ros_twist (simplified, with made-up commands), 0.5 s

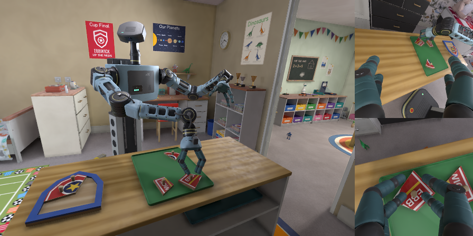R 667 -159 847, 39 -29 -87, -60 -80 0, 26, tips 19 -21 131, 19 21 131, -19 21 131, -19 -21 131. L 532 267 1072, 37 -76 -53, -65 -62 44, 112, tips 19 66 131, 19 -66 131, -19 -66 131, -19 66 131. Base. Camera 1009 -627 1241, -65 70 -30, 73 68 3

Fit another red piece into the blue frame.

right_twist: {linear: {x: 0.001, y: -0.003, z: -0.058}, angular: {x: 0.00, y: 0.00, z: 0.00}}
right_gripper: {position: 0.014}
right_thumb: {thumb_x: 0.000, thumb_y: 0.010, thumb_z: -0.002}
right_index: {index_x: 0.000, index_y: -0.013, index_z: 0.000}
right_middle: {middle_x: 0.000, middle_y: -0.010, middle_z: 0.000}
right_ring: {ring_x: 0.000, ring_y: 0.008, ring_z: 0.000}
left_twist: {linear: {x: 0.000, y: 0.000, z: 0.000}, angular: {x: 0.00, y: 0.00, z: 0.00}}
left_gripper: {position: 0.112}
left_thumb: {thumb_x: 0.000, thumb_y: 0.000, thumb_z: 0.000}
left_index: {index_x: 0.000, index_y: 0.000, index_z: 0.000}
left_middle: {middle_x: 0.000, middle_y: 0.000, middle_z: 0.000}
left_ring: {ring_x: 0.000, ring_y: 0.000, ring_z: 0.000}
cmd_vel: {linear: {x: 0.000, y: 0.000}, angular: {z: 0.000}}
